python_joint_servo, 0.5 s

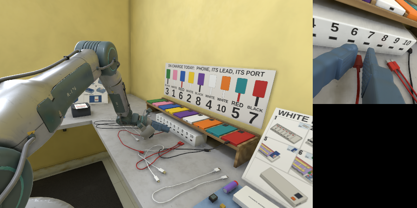R joints -72 63 83 87 -64 136, 460 591 47, 94 -1 -34, 3 -99 12, 13. Torso joints 143. Base. Camera 235 -168 426, 20 94 -28, 98 -19 4
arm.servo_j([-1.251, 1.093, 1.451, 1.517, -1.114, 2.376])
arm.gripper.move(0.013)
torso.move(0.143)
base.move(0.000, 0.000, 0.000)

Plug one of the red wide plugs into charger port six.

arm.servo_j([-1.226, 1.115, 1.433, 1.443, -1.067, 2.386])
arm.gripper.move(0.007)
